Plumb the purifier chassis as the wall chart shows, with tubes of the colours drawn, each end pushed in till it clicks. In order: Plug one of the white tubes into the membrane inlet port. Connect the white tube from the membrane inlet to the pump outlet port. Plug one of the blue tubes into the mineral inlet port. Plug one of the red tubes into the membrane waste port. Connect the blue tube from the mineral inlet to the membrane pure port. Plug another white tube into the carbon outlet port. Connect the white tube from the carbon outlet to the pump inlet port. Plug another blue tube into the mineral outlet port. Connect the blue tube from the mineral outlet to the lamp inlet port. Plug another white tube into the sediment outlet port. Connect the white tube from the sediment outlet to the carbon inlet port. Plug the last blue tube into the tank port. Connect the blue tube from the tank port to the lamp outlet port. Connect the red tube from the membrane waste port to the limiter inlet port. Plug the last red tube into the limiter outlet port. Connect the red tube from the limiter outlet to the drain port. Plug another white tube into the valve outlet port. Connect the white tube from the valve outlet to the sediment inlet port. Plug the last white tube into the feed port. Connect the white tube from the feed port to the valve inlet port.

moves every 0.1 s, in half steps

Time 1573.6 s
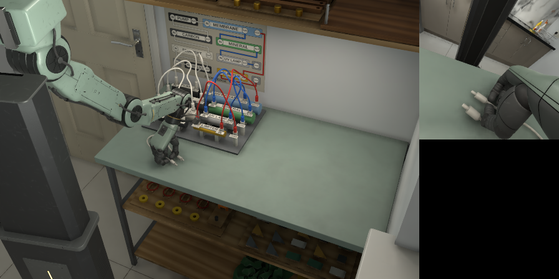C540 R445813588508600497425504434000t522544628i524569630m508553589r487549580e421717549

R502508501t500503500i500497501
Rt500504500i500497501
Ri500497501
R500506500t500504500i500496501
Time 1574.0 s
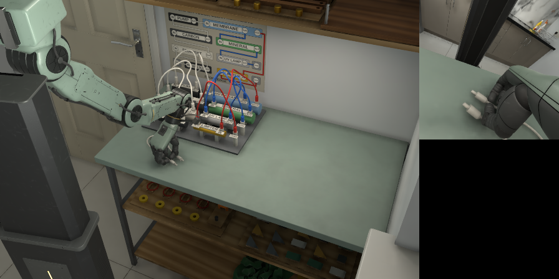C540 R445813589508600497425504434000t522545629i525567630m508553589r487549580e421717549

R500502500t500500499i500500501
R500494500t501510495i501492496m500500498r500500498
R500484500t503519489i504484490m500500496r500500496
R501474498t504525484i505478485
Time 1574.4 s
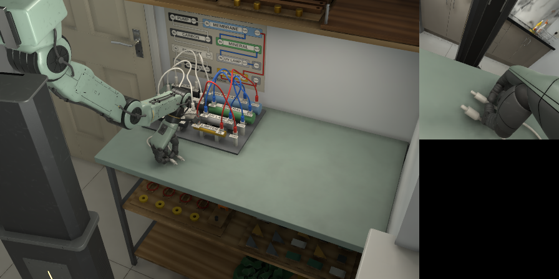C540 R445811589508600498425504434000t523547629i525565629m508553587r487549578e420719547

R501468498m500500496r500500496
R498470499i504480487m500500496r500500497
R500482500m500500496r500500497
R500496500500500500500t503522486i504482488m500500496r500501497
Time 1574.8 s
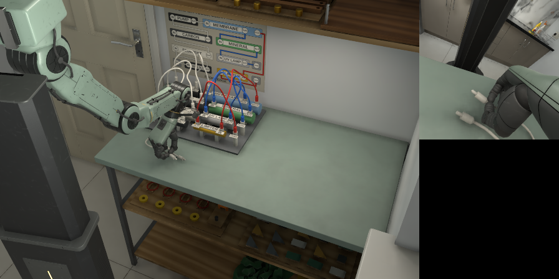C540 R445805588508600498425505434000t523548629i526564629m508553582r487549573e418721544

R500500500t502520488i503483490m500500496r500501497
Rt501516491i502487493m500500497r500501497
Rt501512493i502490495m500500497r500501497
Rt501511493m500501497r500501497
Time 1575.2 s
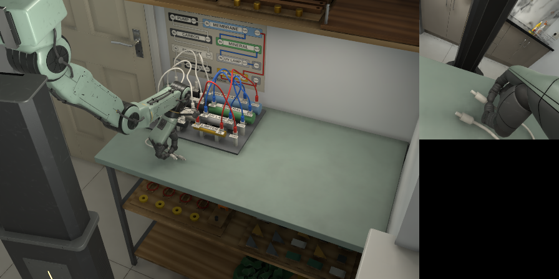C540 R445805588508600498425505434000t523548629i526565630m508553578r487550569e418721544

hold
Rr500501499
Ri501490495
R498496499501502496500
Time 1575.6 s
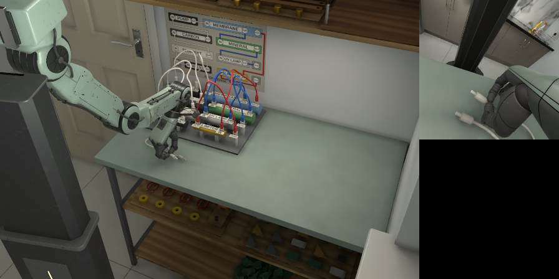C540 R445805589508600498425505434000t523547629i526565630m508554576r487551567e418721544

R498492499501502490500
R496488499503504484500
R496486501505508479500
R494488498505510472500
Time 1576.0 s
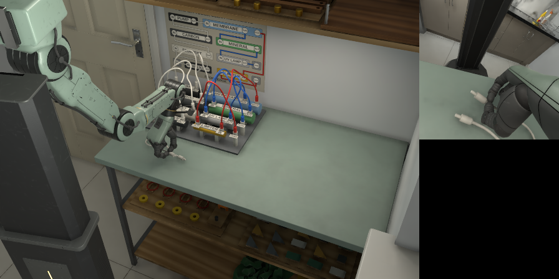C540 R445803589519598500424515437000t523547629i527565630m508554576r487551567e413725539

R494486500507510468500
R491482501509512469500
R491478501509514467500t501513492
R493478502509516467500
